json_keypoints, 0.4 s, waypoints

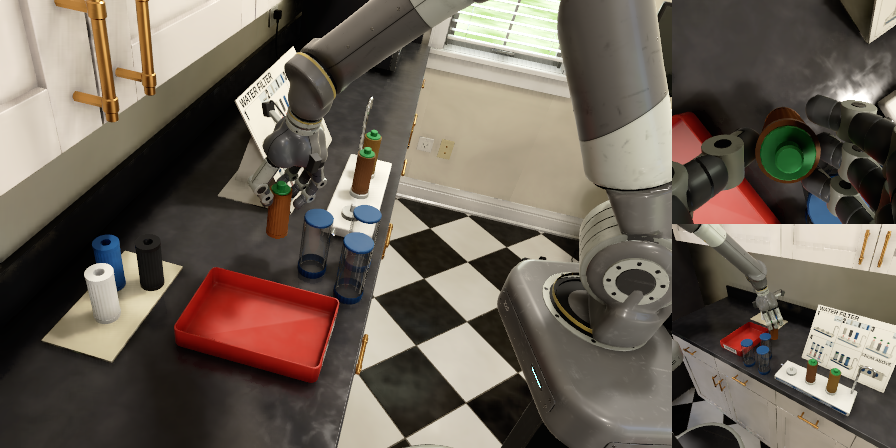R 518 -338 1090, 15 -21 -96, -81 -59 1, 37, tips 0 -29 176, 30 24 177, 0 32 179, -30 26 177. Camera 518 470 1640, -12 -79 -60, -99 4 14
{"arm": {"points": [499.6, -312.1, 1205.6, 540.9, -321.0, 1089.7, 494.5, -354.9, 1090.0], "thumb": [0.0, -29.1, 175.8], "index": [30.3, 23.9, 176.8], "middle": [0.0, 31.6, 178.9], "ring": [-30.3, 25.8, 177.1]}}

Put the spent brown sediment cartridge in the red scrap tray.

{"arm": {"points": [550.0, -228.1, 1201.2, 586.6, -240.3, 1085.5, 551.9, -266.1, 1085.3], "thumb": [0.0, -28.1, 175.8], "index": [30.3, 26.5, 178.0], "middle": [0.0, 24.6, 176.9], "ring": [-30.3, 27.6, 177.8]}}
